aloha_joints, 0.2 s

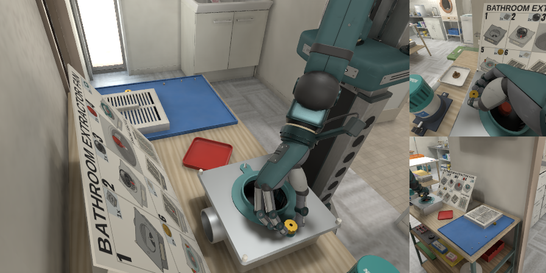R joints -34 45 103 -13 59, 574 395 101, -1 62 -78, 98 -16 -13, 20, tips 15 28 125, 21 62 126, 4 63 124. Torso joints 713. Base. Camera 837 544 496, -38 -67 -64, -89 45 5
[-0.599, 0.780, 1.801, -0.225, 1.028, 0.20, 0.015, 0.028, 0.125, 0.021, 0.062, 0.126, 0.004, 0.063, 0.124, 0.713, 0.000, 0.000, 0.000]

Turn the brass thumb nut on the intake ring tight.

[-0.608, 0.780, 1.721, -0.080, 0.678, 0.29, 0.015, 0.024, 0.125, 0.021, 0.066, 0.125, 0.004, 0.068, 0.125, 0.713, 0.000, 0.000, 0.000]
